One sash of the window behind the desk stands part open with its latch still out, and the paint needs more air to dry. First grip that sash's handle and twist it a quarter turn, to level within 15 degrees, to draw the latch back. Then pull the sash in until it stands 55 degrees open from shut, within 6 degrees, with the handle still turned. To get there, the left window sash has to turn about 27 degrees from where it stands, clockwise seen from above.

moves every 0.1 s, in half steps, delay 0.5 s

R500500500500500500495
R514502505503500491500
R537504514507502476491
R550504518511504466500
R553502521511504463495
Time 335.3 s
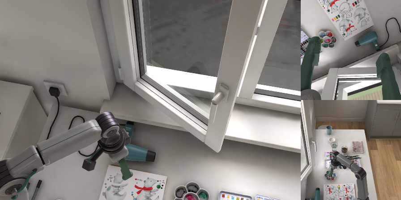C561 R461772354500600500447500585100

R554500522511502463500
R555496523514500463495
R555494523514500463500
R554494522514500463495
R554494522515500464500
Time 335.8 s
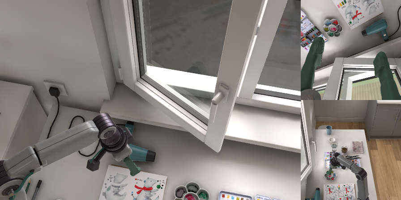C561 R471773357521598506449505586085

R557494522515498464495
R555494520517496466500
R554492519517496466500
R553492518519494466500
R553490518521492467500
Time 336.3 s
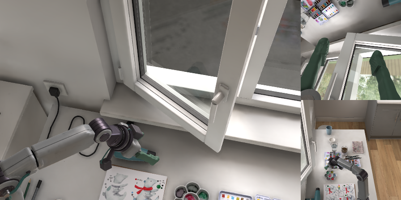C561 R485772363551584518452511587075

R550488515521490470500
R548488513522486471500
R547484512524484473500
R543482511525482474500
R538482509524482476500
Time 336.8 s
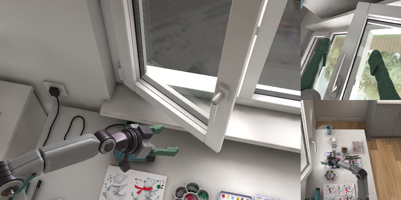C561 R500770369573560533451511587070

R535482509524480476500
R533480507524480478500
R530480504525478480500
R525482500525476480500
R520486497524476481500
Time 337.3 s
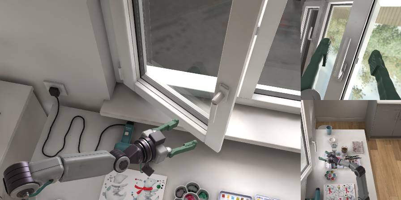C561 R512767372578533554441506581070

R511490497518482487500
R504494499
hold
R500500500
R500500500500500500494
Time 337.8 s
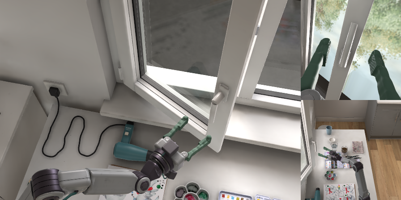C561 R519762373568505574426501568070

R514502517
R537502542500500500485
R549500556
R550500554500500500489
R539500543
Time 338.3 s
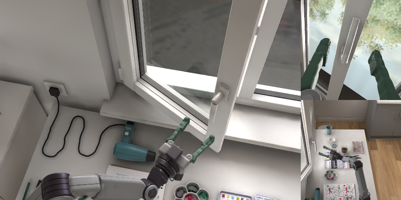C561 R520762372565500576424500565069

R523500528
R513500513
hold
hold
R500500500500502500460
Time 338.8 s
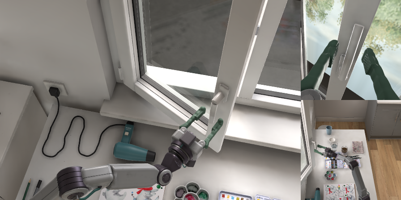C561 R531762385564500576424500564044

R500500500500502500460
R499500501500500500460
R500500500500500500470
R500500500
R501500499500500500500
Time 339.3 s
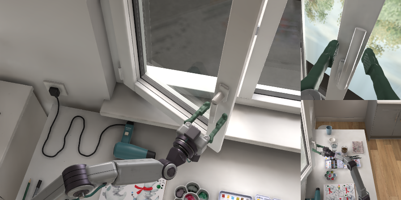C561 R532762386565500576424500565043

hold
hold
R492500506510500513500
R485498513522500524500
R478496520530498532500
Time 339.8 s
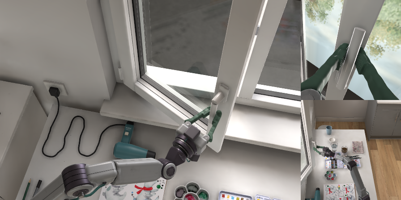C561 R532762387565500576424500565008

R476494522530498535500
R476492522530498535500
R478490523533498535500
R478486523533498535500
R478484520532498534500
R478482520532498534500
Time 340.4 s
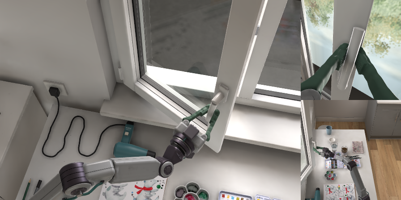C561 R530762388566500575426481564008

R479480519533498535500
R480478520533498535500
R482476519532498534500
R483474517532498534500
R483472514532498534500
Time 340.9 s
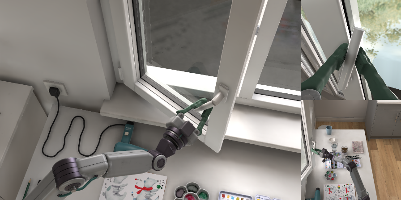C561 R525759392566501575436447556008

R485470513532498534500
R486468512532498534500
R489466511533498535500
R490466510532500534500
R490466507532500534500
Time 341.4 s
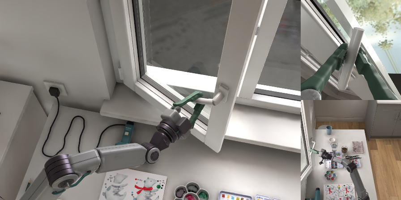C561 R521755396565501576455420540008

R493464504533500532500
R494464503532500531500
R496466501530500529500
R490470493521504518500
R480480483511508508500
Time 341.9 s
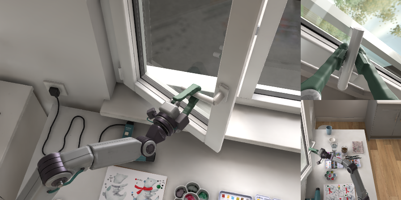C561 R519749398565501576480404519008

R464484471507514501500
R456486462503518500500
R447486460503520500500
R444486460503520500500
R442486463504520499500
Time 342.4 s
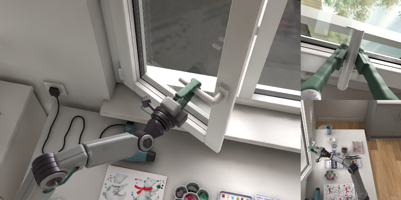C561 R517744398567501575502400500008

R442486465504522499500
R439486468506522500500
R439486471506520500500
R443486475504518499500
R449486481504516499500
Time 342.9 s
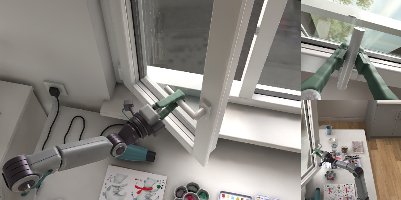C561 R504743387579501561502400499008

R463486486504512499500
R477488492504508499500
R491488497
hold
hold
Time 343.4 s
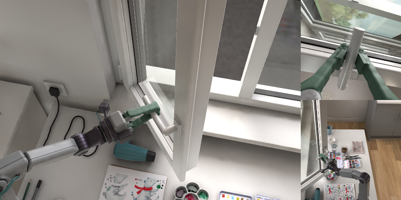C561 R488743378590501543502400499008

R500492500504500499540
R500492500504500499540
R501498501503500500536
hold
R499508501
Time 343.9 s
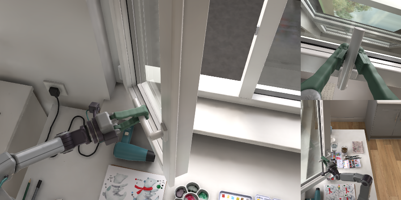C561 R484743377592501538502400499008

hold
R490504496500500503532
R473502490
R452502481500500500540
R430502471500500500526
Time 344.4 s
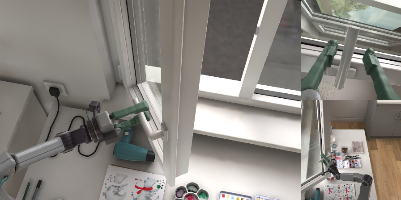C561 R484742377592499538500400497048

R429502470
R442502477
R464500485
R484500493
hold
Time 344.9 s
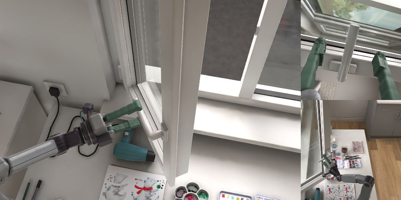C561 R476743374592500538501400497100

hold
hold
hold
hold
hold
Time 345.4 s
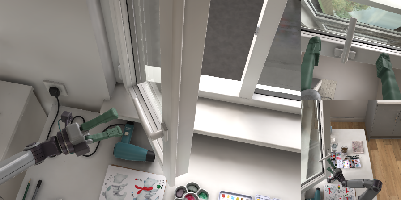C561 R465743369592500538501400497100

hold
hold
hold
hold
hold
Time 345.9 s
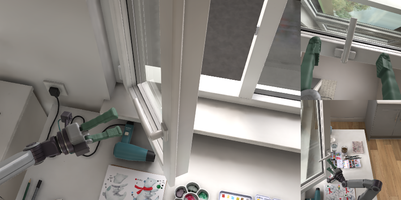C561 R465743369592500538501400497100

hold
hold
hold
hold
hold
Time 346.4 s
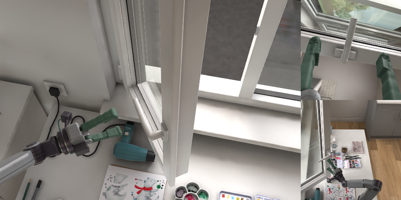C561 R465743369592500538501400497100

done
